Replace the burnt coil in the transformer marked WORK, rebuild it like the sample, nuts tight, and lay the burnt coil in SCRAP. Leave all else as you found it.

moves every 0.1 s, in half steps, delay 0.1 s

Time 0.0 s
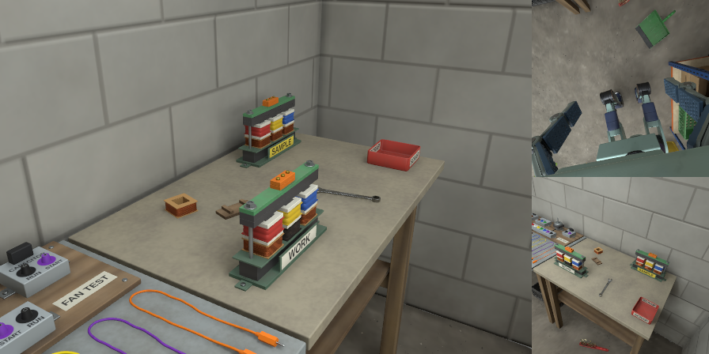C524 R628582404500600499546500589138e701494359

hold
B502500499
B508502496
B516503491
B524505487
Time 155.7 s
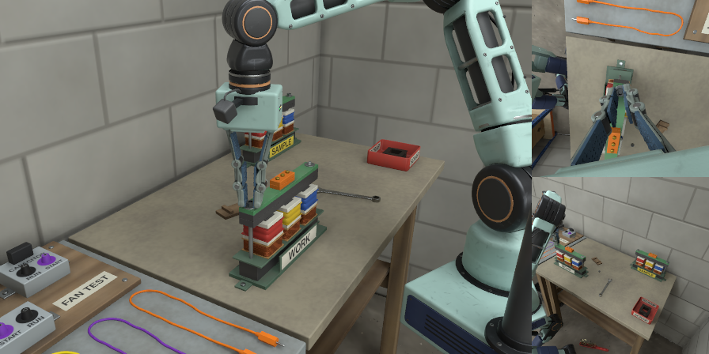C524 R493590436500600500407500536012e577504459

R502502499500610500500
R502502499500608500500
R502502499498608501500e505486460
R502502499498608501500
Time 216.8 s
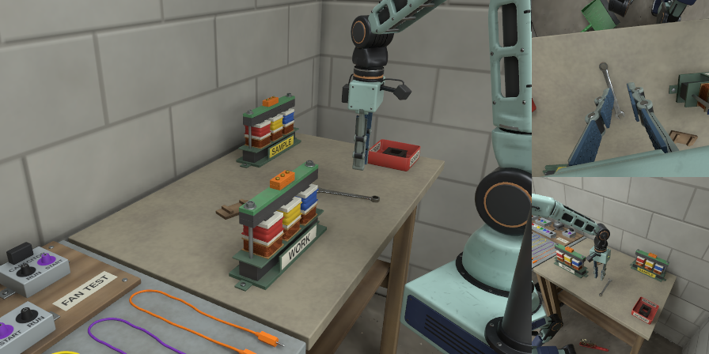C524 R555603510500600500461500408028e588495438

hold
hold
hold
hold
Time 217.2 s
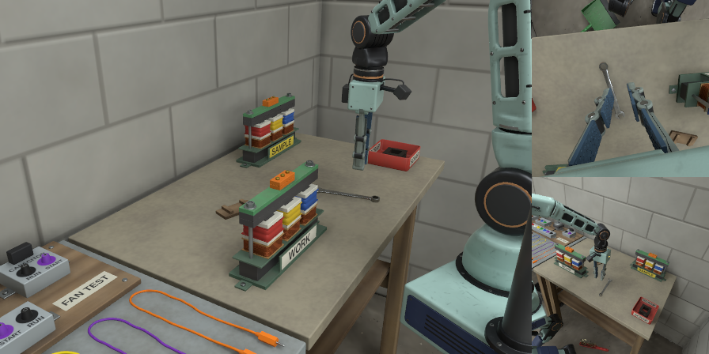C524 R555603510500600500461500408028e588495438

hold
hold
hold
hold
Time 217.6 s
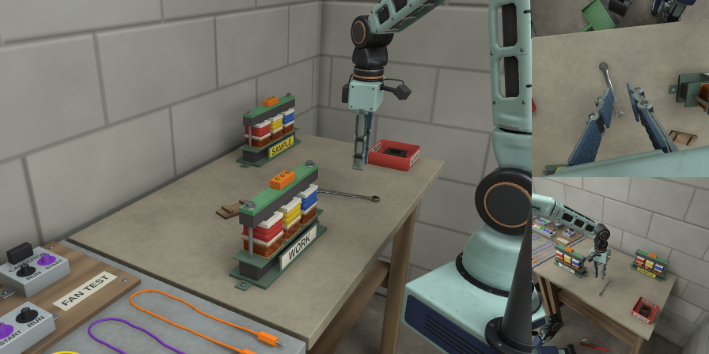C524 R555603510500600500461500408028e588495438

done
